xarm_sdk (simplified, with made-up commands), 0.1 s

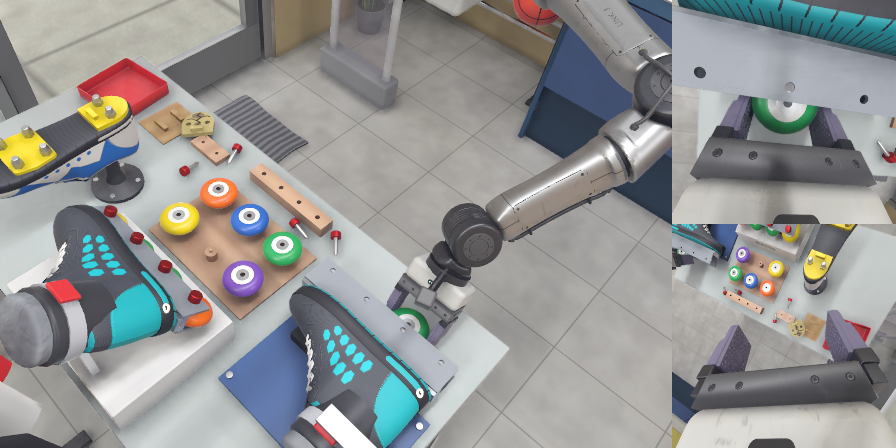R 485 -193 392, 54 43 -72, 56 -82 -7, 94. L 567 467 64, 57 0 -82, -1 -100 0, 69. Camera 988 645 865, -47 -39 -79, -69 72 6
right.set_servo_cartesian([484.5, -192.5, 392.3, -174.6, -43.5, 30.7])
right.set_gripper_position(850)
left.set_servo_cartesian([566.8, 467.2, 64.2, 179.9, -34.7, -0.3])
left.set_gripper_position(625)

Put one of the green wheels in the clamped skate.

right.set_servo_cartesian([484.7, -192.4, 392.3, -174.6, -43.5, 30.7])
left.set_servo_cartesian([567.6, 467.6, 64.2, 180.0, -34.7, -0.4])
left.set_gripper_position(761)
